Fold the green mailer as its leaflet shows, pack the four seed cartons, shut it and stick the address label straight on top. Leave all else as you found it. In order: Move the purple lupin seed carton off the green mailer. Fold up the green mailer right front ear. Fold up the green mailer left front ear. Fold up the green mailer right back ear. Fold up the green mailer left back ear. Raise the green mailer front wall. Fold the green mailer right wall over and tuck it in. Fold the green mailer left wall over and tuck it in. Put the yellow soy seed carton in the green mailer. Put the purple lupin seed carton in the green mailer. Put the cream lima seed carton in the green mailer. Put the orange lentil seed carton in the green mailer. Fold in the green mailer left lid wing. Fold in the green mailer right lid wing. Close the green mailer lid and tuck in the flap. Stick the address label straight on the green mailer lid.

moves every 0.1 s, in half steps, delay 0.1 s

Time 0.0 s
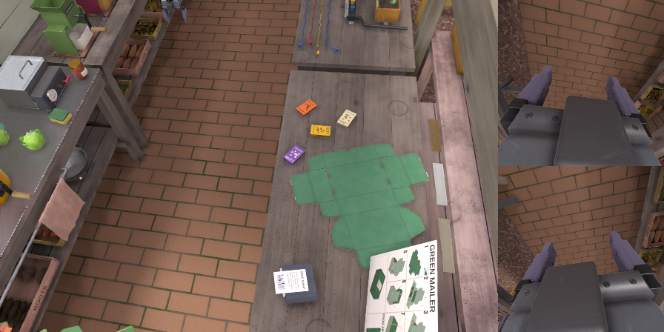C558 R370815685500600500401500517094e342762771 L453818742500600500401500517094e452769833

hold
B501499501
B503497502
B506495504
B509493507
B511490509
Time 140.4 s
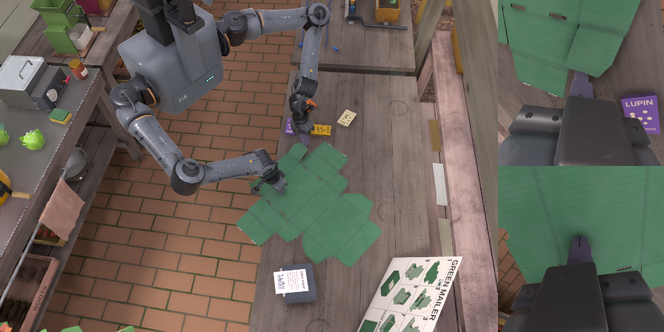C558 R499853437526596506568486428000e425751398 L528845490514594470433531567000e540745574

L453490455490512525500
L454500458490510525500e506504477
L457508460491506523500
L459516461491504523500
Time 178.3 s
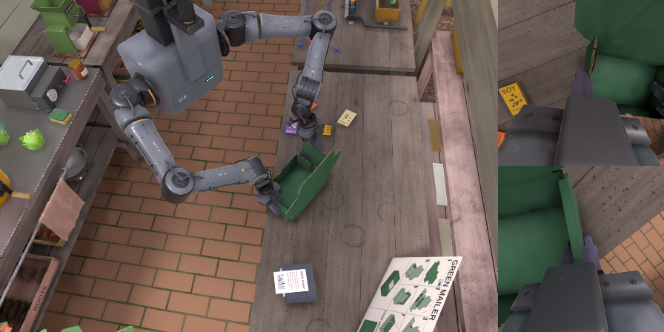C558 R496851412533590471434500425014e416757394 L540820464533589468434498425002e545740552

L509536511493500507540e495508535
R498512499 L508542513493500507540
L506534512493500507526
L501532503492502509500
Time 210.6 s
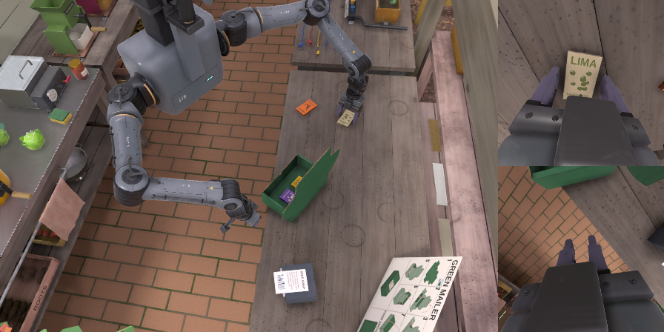C558 R472824392517597519575500434026e392727379 L580851528489598486420500560071e540739577

hold
hold
L502500501500500500497
hold
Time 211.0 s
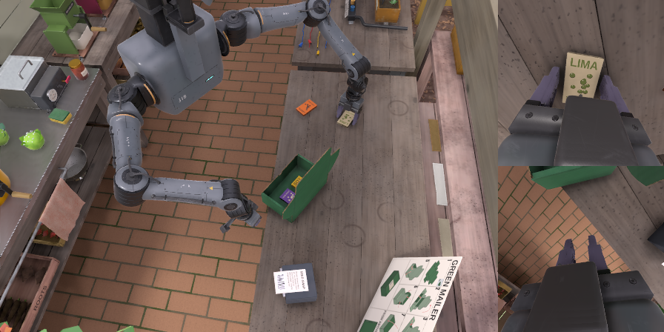C558 R472824392517597519575500434026e392728379 L580853528490598486420500560071e541739576

hold
L500500500500500500497
hold
L500500500500500500497
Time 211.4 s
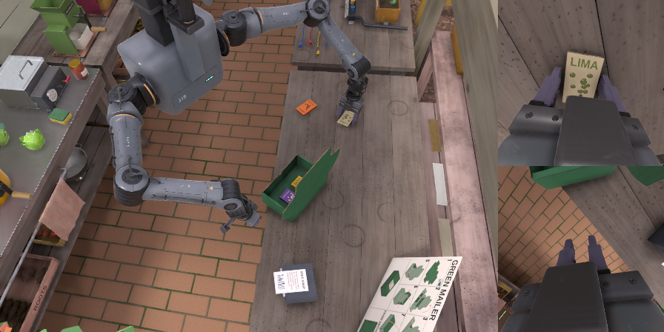C558 R472824392517597519575500434026e392728379 L580853528489598486420500560065e541739576

hold
L500500500501500498497
hold
L500498500500500500497
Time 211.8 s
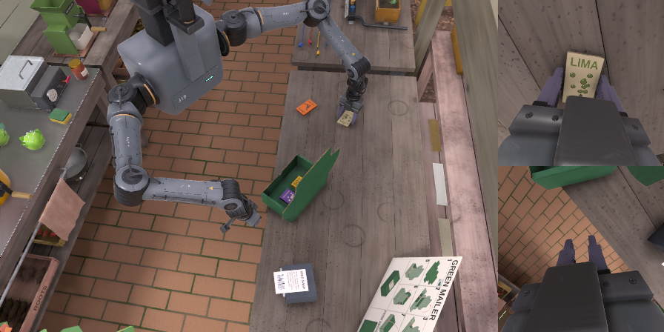C558 R472824392517597519575500434026e392728379 L580853528490599486420500560059e541739576

hold
L500500500500500500497
hold
L498500499500500500497
hold
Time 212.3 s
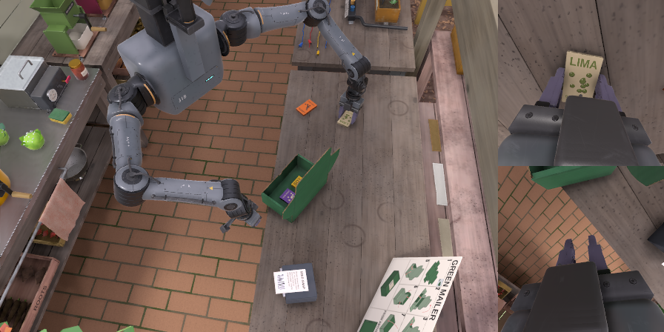C558 R472824392517597519575500434026e392728379 L580853528490599486420500560055e541739576

L500500500500500500497
L502498501500500500497
L500486500500500500497
L500470500
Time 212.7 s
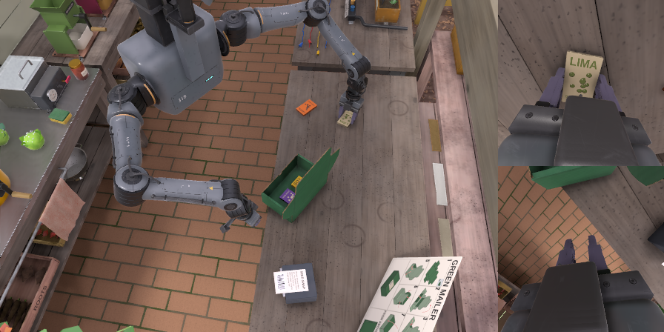C558 R472824392517597519575500434026e392728379 L580853528490599486420500560054e541739576

L500458500500500500497
L500452500
L500458500
L500472500
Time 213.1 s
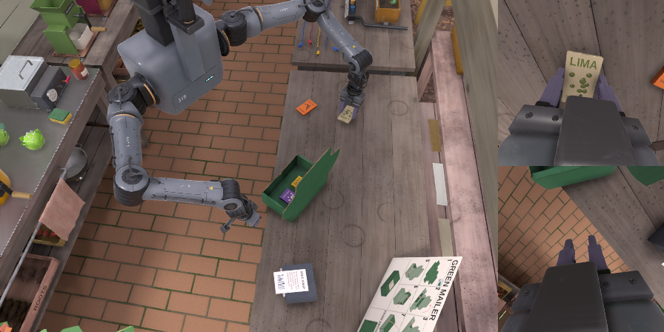C558 R472824392517597519575500434026e392728379 L580843528490599486420500560054e539736580

L500488500
L500496500
hold
L500500500
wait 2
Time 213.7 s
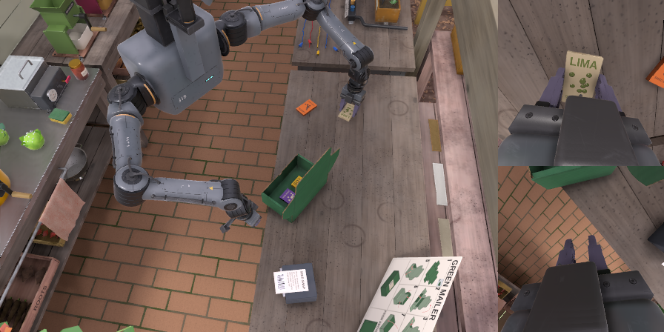C558 R472824392517597519575500434026e392728379 L580841528490599486420500560054e539735581

L491484482500488500500
L477466460500474500500
L459462433500460500500
L444466412500450500500
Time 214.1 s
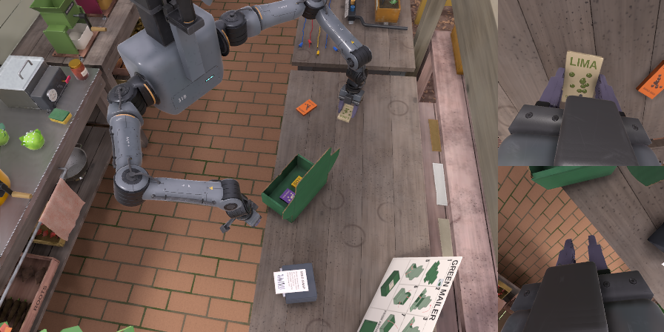C558 R472824392517597519575500434026e392728379 L576836522492599485412500548054e539734582

L434474398500446500500e514492473
L429480392499444502500
L427482388499444502500
L426484390500444500500
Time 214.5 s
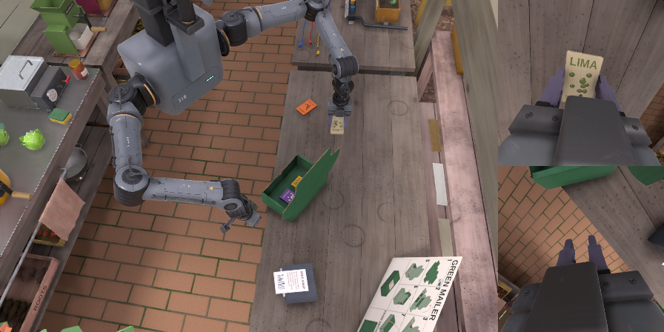C558 R472824392517597519575500434026e392728379 L561830499499599483400500509054e541733577

L427484391500444500500
L427484388499444502500e520498394
L426486390499444502500
L424490391500444500500
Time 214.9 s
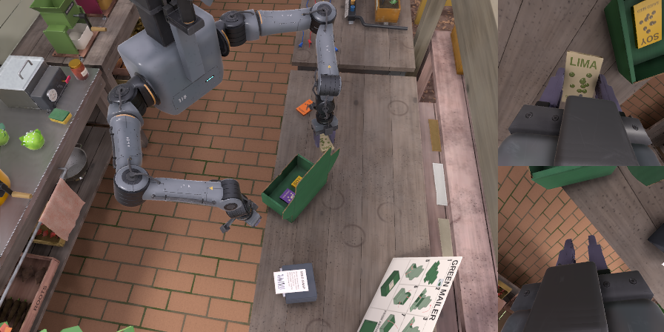C558 R472824392517597519575500434026e392728379 L545827474506599484406500467054e545734558

L422498395500444500500
L425506397499446502500
L437520412499458502500e472518383
L450534431500470500500
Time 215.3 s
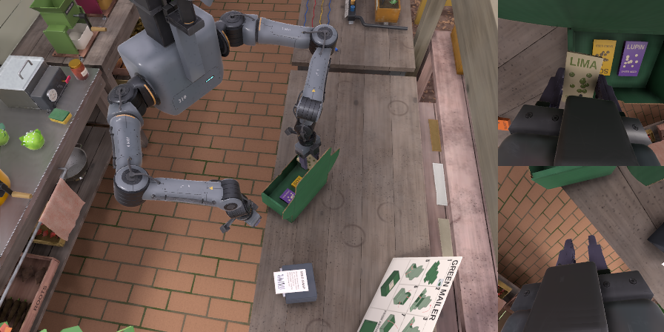C558 R472824392517597519575500434026e392728379 L528827451511599487426500432054e544737529

L471550453500484500500
L486562471
L497564486
L503558492498500499500
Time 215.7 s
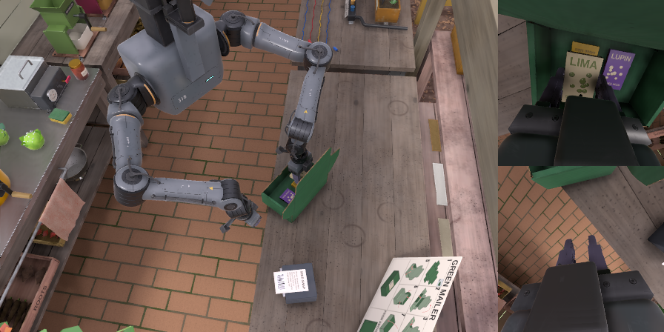C558 R472824392517597519575500434026e392728379 L522839442513599489434500425054e538744514

L504546498
L503534499500498500514
L503522499e496506495
L501512498
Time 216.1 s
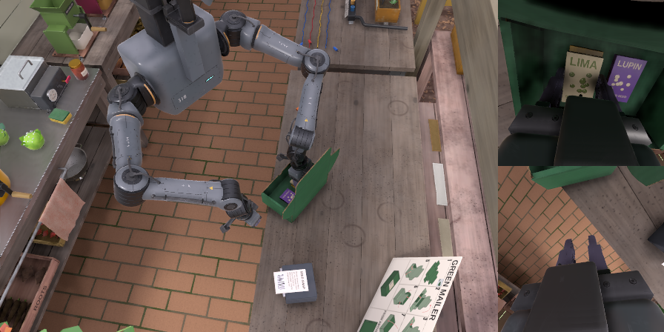C558 R472824392517597519575500434026e392728379 L523849441513599489434500424054e536750512

L500504500
hold
hold
hold
hold
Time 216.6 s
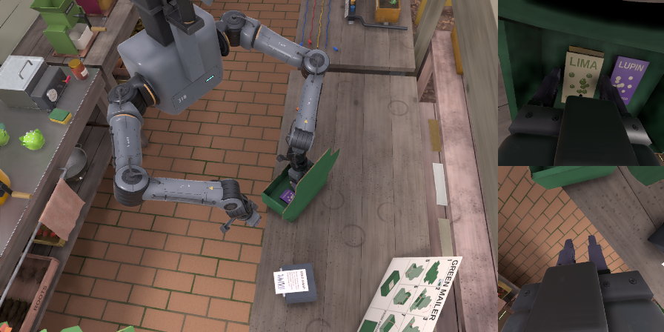C558 R472824392517597519575500434026e392728379 L523850441513599489434500425068e536750512

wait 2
L501480503
L499458504
L500440510500502500500
L502430521500506500500
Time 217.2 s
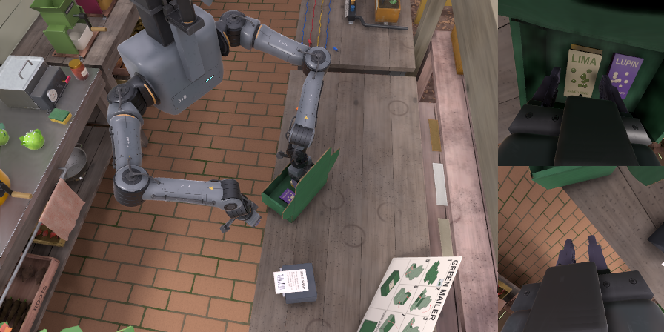C558 R472824392517597519575500434026e392728379 L523843442513599489434500425068e537748513

L512432542500518500500e526454547
L523442565500530500500
L529462591500542500500
L529480613502552501500
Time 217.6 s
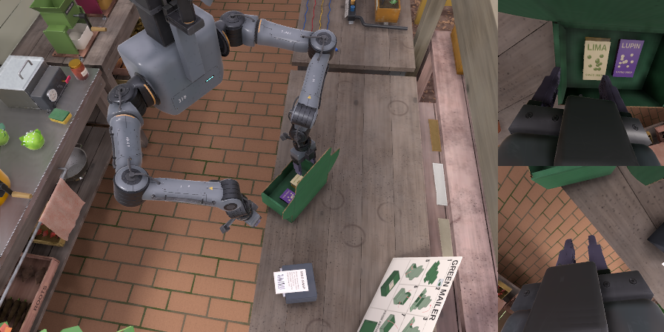C558 R472824392517597519575500434026e392728379 L526829453511598486422500437068e542739524

L525496625502556501500
L521506627500556500500
L518510629500556500500e484490642
L518510629500558500500e471488640
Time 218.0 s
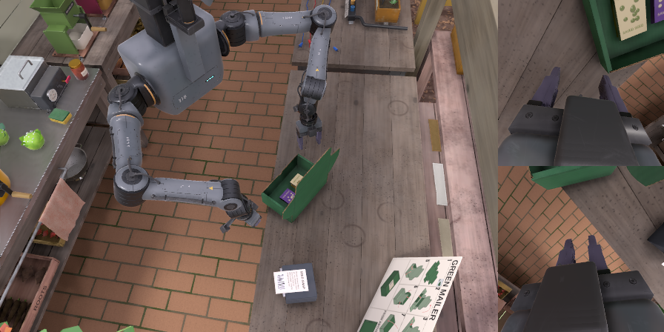C558 R472824392517597519575500434026e392728379 L532829481505598483403500475068e545736556

L519510630500558500500e457492638
L519510630502558501500
L518510629502558501500
L518510629500558500500
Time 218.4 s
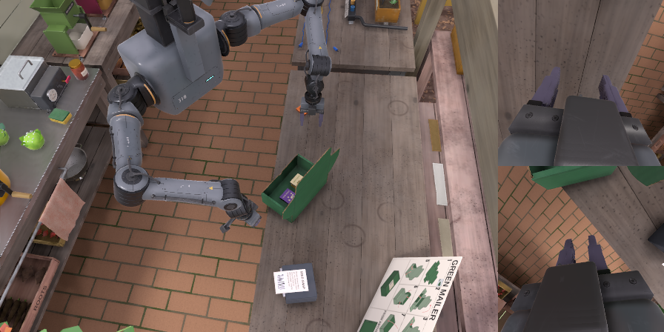C558 R472824392517597519575500434026e392728379 L536831510496598483402500519068e537734586

L518510632500558500500
L519510630500556500500
L518510622501554498500
L516508611501550498500
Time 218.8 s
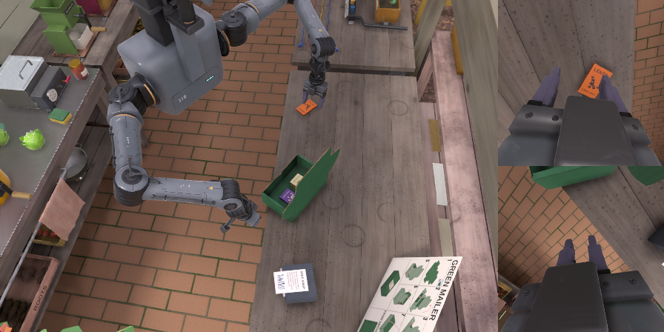C558 R472824392517597519575500434026e392728379 L540833539490598486419500558068e522733607

L512506584500538500500e465498529
L508504555500526500500e477502518
L505502525
L500502507503504499500
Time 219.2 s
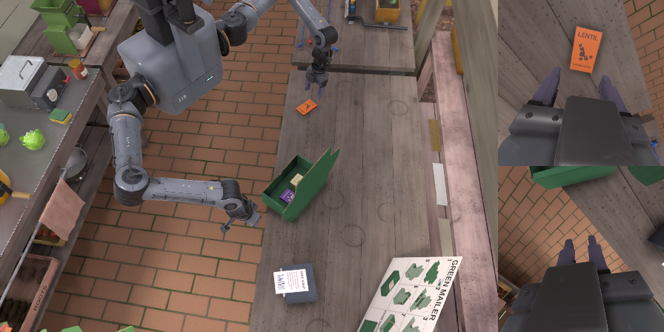C558 R472824392517597519575500434026e392728379 L542834555487598488436500577068e513732615

hold
L501500498500500500500
hold
L498502499500500500503
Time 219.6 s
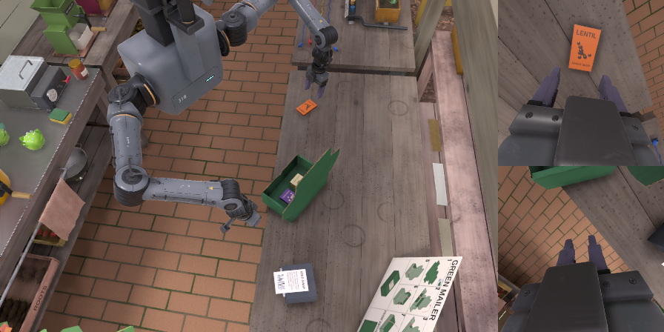C558 R472824392517597519575500434026e392728379 L542834555487599489437500577068e513732615

L493512493
L485526487
L476540478
L471548475
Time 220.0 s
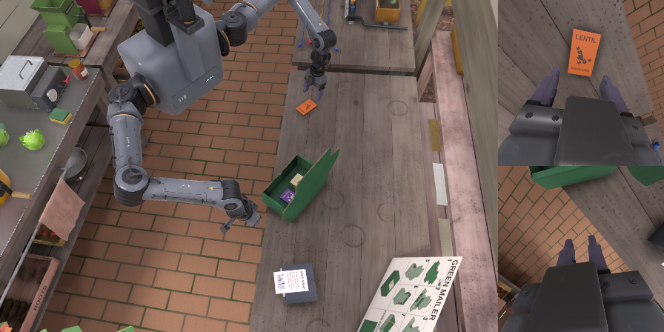C558 R472824392517597519575500434026e392728379 L540838553487599489437500577071e514732614

L472548478
L478544482
L487538491
L495532497
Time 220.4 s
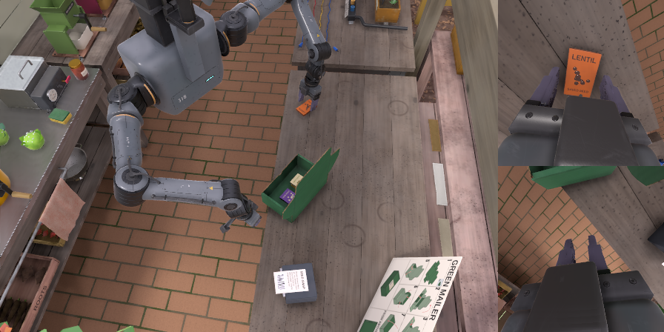C558 R472824392517597519575500434026e392728379 L534849549487599489437500578071e520733609

L499522497
L500512500
hold
L500502500
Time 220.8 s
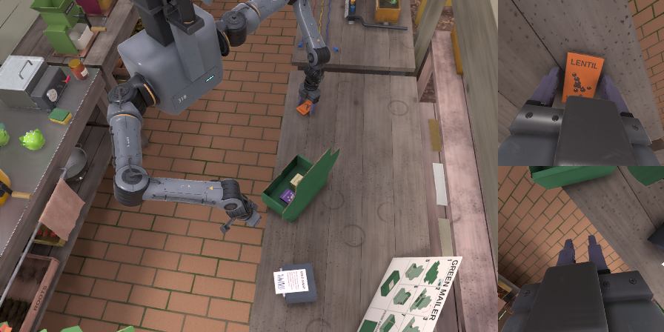C558 R472824392517597519575500434026e392728379 L534853549487599489437500577071e522734607

L501500498500500500497
hold
hold
hold
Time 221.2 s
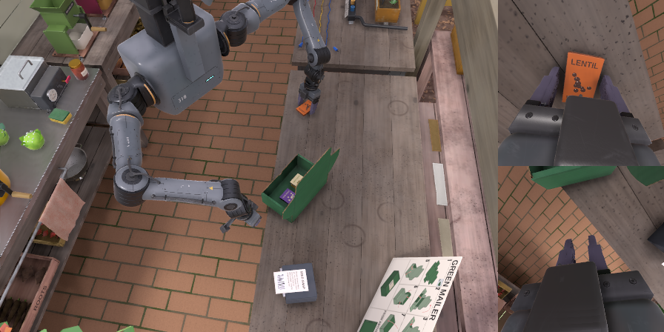C558 R472824392517597519575500434026e392728379 L534853548487599489437500577071e522734606

L500500500500500500497
L500500500500500500497
hold
L500500500500500500497
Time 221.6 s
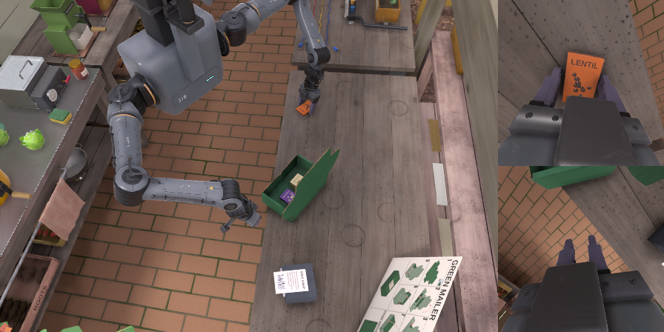C558 R472824392517597519575500434026e392728379 L534853548487599489437500577065e522734606

hold
L500500500500500500497
hold
L500500500500500500497
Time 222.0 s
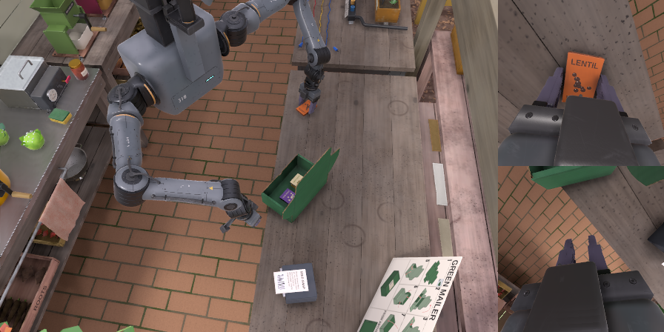C558 R472824392517597519575500434026e392728379 L534853548487599489437500577059e522734606

hold
L500500500500500500497
hold
L500500500500500500497
hold
L500500500500500500497
L500498500500500500497
L500486500500500500497
L500470500
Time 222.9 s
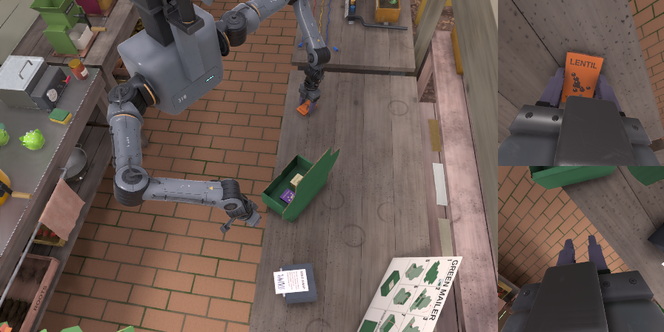C558 R472824392517597519575500434026e392728379 L534853548487599489437500577054e522734606

L499458502500500500497
L499450502
L500458500
L501474498
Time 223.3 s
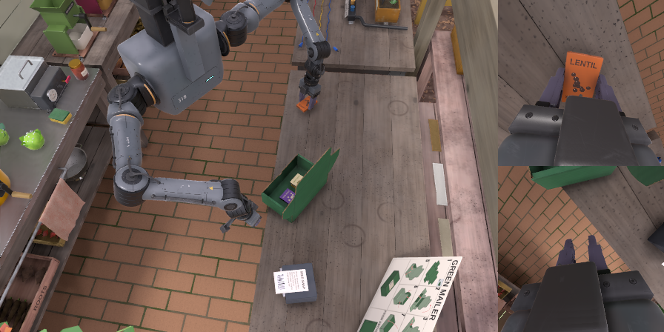C558 R472824392517597519575500434026e392728379 L534844549487599489437500578054e518732611

L500488500
hold
hold
hold
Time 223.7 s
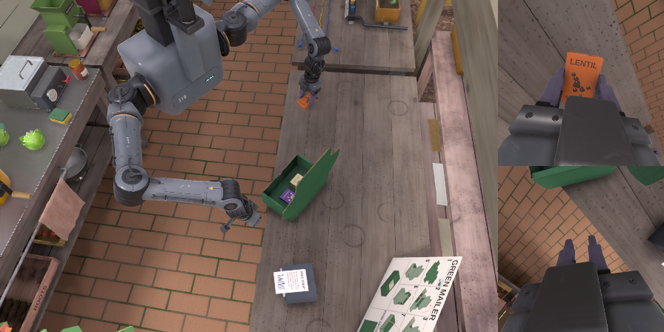C558 R472824392517597519575500434026e392728379 L534841548487599489437500577054e517732612

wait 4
L506486477500488500500
L511470449500476500500
L514464417500466500500
L513466394500456500500
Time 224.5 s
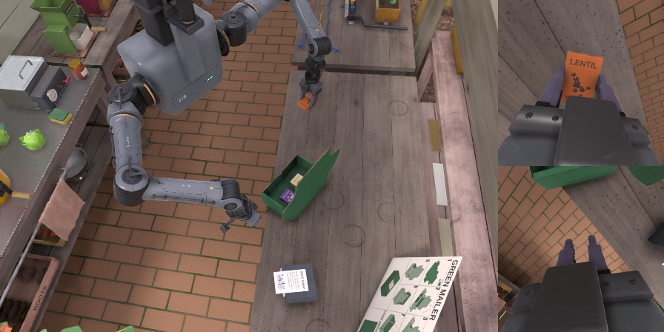C558 R472824392517597519575500434026e392728379 L535837543488599488430500571054e519732610

L511474379500450500500
L511480372500450500500
L509484368499450502500e568500399
L509484368497448501500
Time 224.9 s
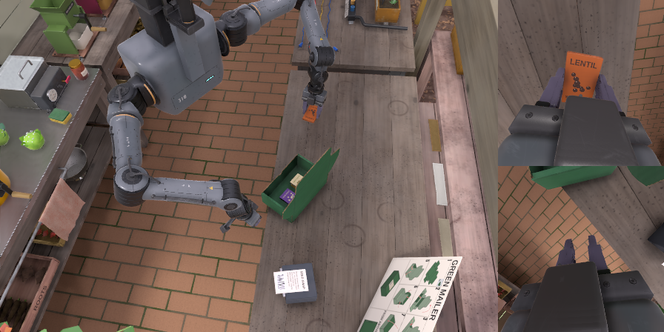C558 R472824392517597519575500434026e392728379 L538831518493599485409500542054e532734595

L511482369498448499500
L507486371500448500500
L502486370500448500500
L496486373500448500500e521498371
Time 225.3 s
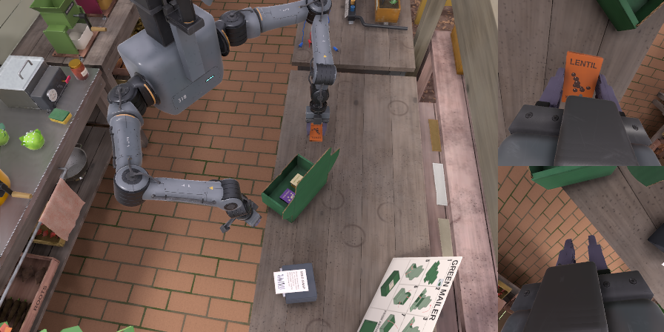C558 R472824392517597519575500434026e392728379 L540828488499598483400500504054e543734569

L475490378500448500500e510500370
L455494386500448500500e498504370
L434498391500448500500
L423500398500450500500
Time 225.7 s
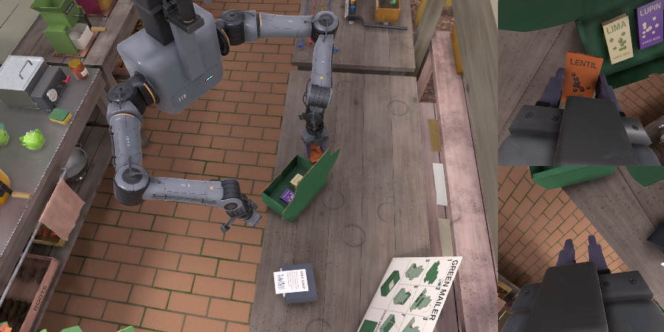C558 R472824392517597519575500434026e392727379 L534826461506599484406500465054e546734540

L419502400498452499500
L424508403498454499500e452514376
L436520417500462500500e450516397
L451534434500474500500e453522421
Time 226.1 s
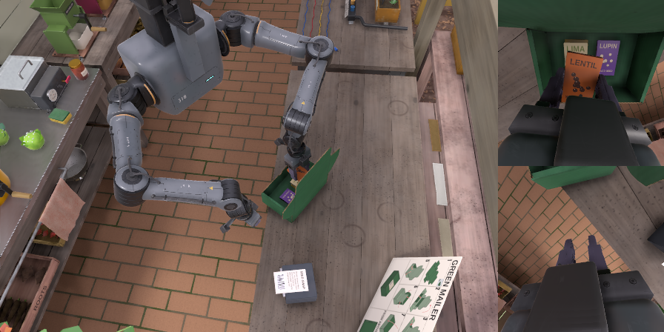C558 R472824392517597519575500434026e392728379 L517827438512598487425500433054e537738511

L471552458500488500500
L488562475500496500500
L499564487
L503558492
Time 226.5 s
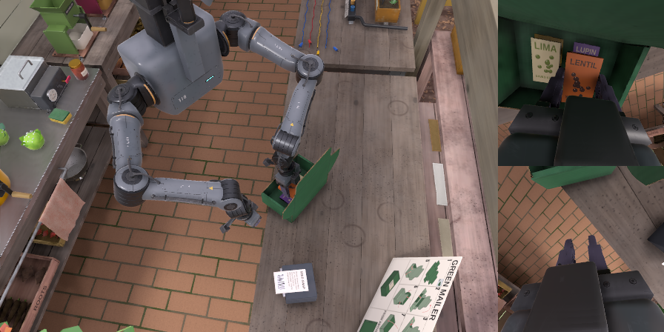C558 R472824392517597519575500434026e392728379 L510837428513599489434500425054e529745498

L503546495
L503532499498500499514
L502520501
L500512500
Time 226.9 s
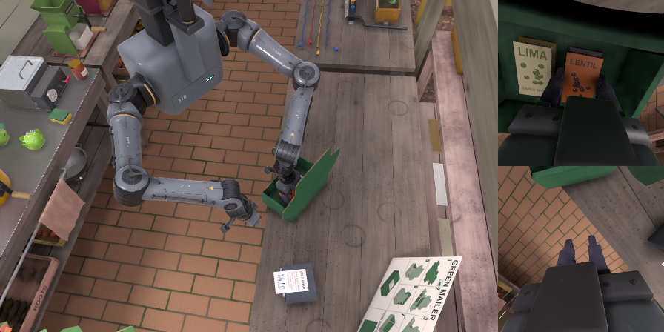C558 R472824392517597519575500434026e392728379 L510848426513598489435500424054e526751497

hold
hold
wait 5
R500498500 L500498500
R500492500e502490501 L500492500e501486498
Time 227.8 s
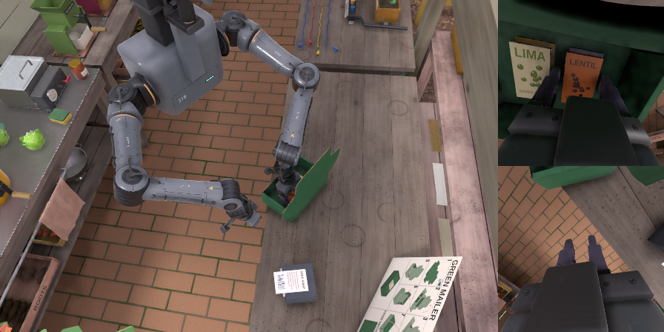C558 R472824392517597519575500434026e392728379 L510849426513598488434500424068e526752497

R500482500e502480501 L500482500e499476497
R500472500e502472501 L501472498e498470499
R500464500e502464501 L500464500e500464500
R500458500e500460500 L500458500e502460501
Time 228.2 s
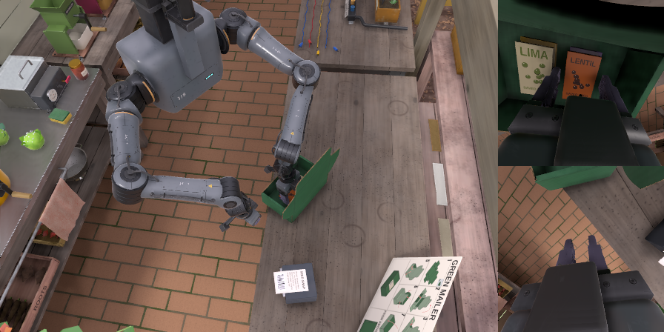C558 R472820392517597519575500434026e392724379 L510845426514598488434500424068e526747497

R500450500e498456499 L500450500e503456502
R500450500e500456500 L500450500e502456501
R500454500e500456500 L500454500e500456500
R500460500e502458501 L499460502e500458500
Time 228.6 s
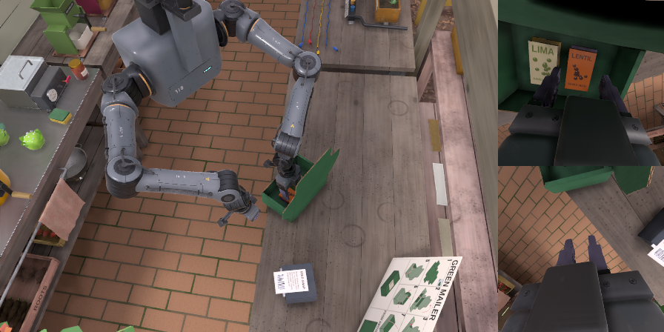C558 R472810392517597519575500434026e391714379 L510835426513598488434500425068e526737497

R500464500e502462501 L500464500e500460500
R500462500e502462501 L500462500e500462500
R500462500e500462500 L500462500e500462500
R500464500e500464500 L500464500e500462500
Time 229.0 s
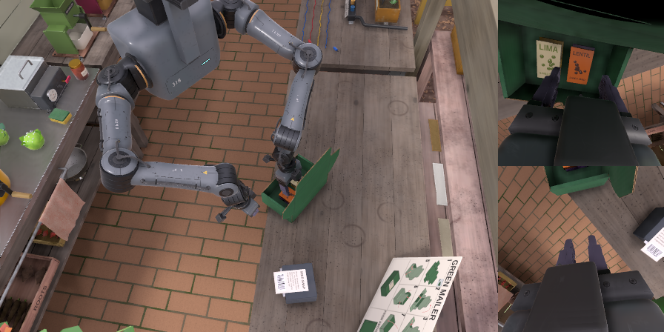C558 R472801392517597519575500434026e392705379 L510826426513598488434500424068e526728497

R500462500e500462500 L500462500e500462500
R500460500e500460500 L500460500e500462500
R500462500e500462500 L500462500e500462500
R500464500e500464500 L500464500e500462500
